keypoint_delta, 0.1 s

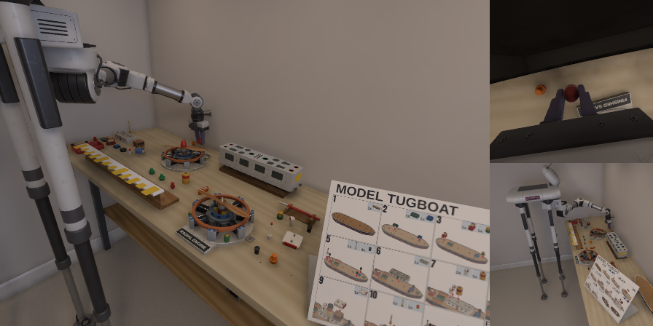R -210 451 1245, 9 99 11, 80 -1 -60, 26. Base. Camera 501, 3 41 91, 100 -8 0

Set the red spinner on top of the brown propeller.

R499475500507500495494500505 B500500500
